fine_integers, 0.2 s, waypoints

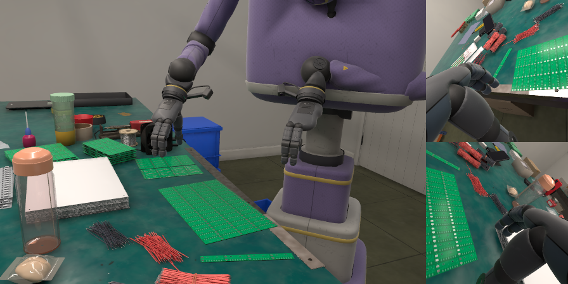R 319 -338 863, 0 0 -100, 100 0 0, 83, tips 17 -11 104, 26 92 107, 7 92 107. L 284 -34 884, 0 0 -100, -100 0 0, 83, tips 17 11 104, 26 -92 107, 7 -92 107. Camera 1093 103 1135, -89 -37 -28, -39 92 3
31859,-33785,86330,-22176,-22211,13,8260,1667,-1082,10422,2632,9175,10657,718,9175,10657,28429,-3426,88395,-22209,22218,36,8260,1676,1076,10425,2632,-9175,10657,718,-9175,10657

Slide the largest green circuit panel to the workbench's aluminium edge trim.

31888,-33804,84280,-22189,-22219,6,8260,1666,-1081,10422,2632,9174,10657,718,9174,10657,28460,-3447,86277,-22220,22209,26,8260,1676,1076,10425,2632,-9174,10657,718,-9174,10657
